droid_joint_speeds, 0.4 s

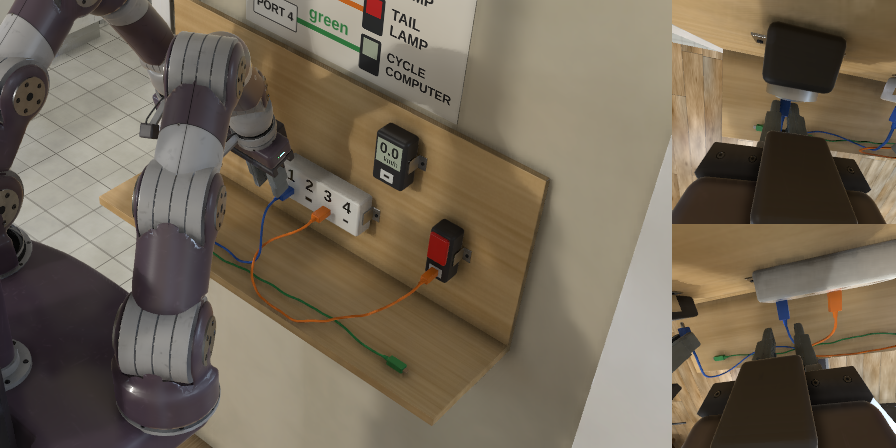R joints -32 33 7 95 -18 29 46, 502 48 141, 33 4 -94, 1 -100 -3, 29. L joints 6 29 9 107 5 19 -10, 510 227 113, 28 0 -96, 1 -100 0, 13. Torso joints 724. Base. Camera -521 -880 1225, 60 47 -65, 65 -76 6

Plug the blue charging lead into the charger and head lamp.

[0.00, 0.00, 0.00, 0.00, 0.00, 0.00, 0.00, 0.69, 0.00, 0.05, -0.01, -0.07, 0.00, 0.00, 0.02, 1.00, 0.000, 0.000, 0.000, 0.000]
